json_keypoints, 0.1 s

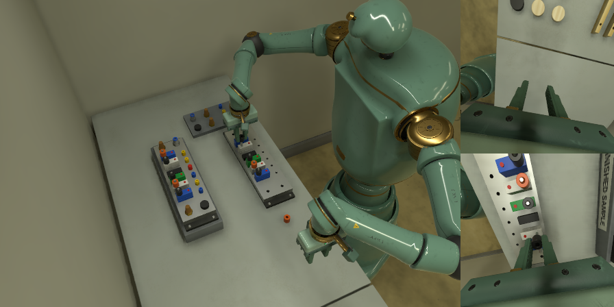R 465 -165 910, 0 0 -100, 99 11 0, 19. L 424 367 982, 0 0 -100, 99 11 0, 36. Camera 722 759 1920, -15 -64 -75, -96 28 -5
{"right": {"points": [464.9, -164.6, 1030.2, 445.4, -166.8, 910.2, 484.3, -162.5, 910.2]}, "left": {"points": [424.4, 366.8, 1102.4, 452.2, 370.0, 982.4, 396.7, 363.7, 982.4]}}

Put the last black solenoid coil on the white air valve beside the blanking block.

{"right": {"points": [464.4, -164.3, 1027.7, 454.1, -165.5, 907.7, 474.5, -163.2, 907.7]}, "left": {"points": [424.3, 366.7, 1102.4, 452.1, 370.0, 982.4, 396.6, 363.7, 982.4]}}
